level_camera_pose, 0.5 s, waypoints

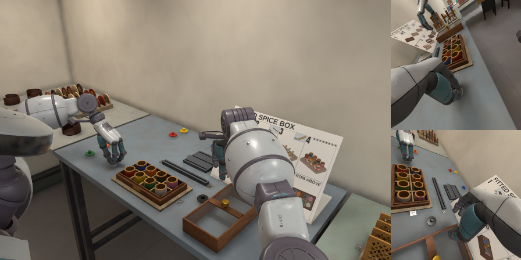R 90 566 891, 0 100 1, -7 -1 100, 52, tips 21 22 154, 34 94 155, 9 94 155. L -350 681 1140, 0 100 1, -89 0 45, 7, tips 22 -44 154, 29 -69 155, 5 -72 155. Base. Camera 1511, 0 43 90, 100 -1 0
R522642473500600501493499600052t500500500i500500500m500500500 L413670535500600501411500545007t500500500i500500500m500500500 B500500500

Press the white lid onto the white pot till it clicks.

L413670535500600500411500545000t501489497i500504498m500505499
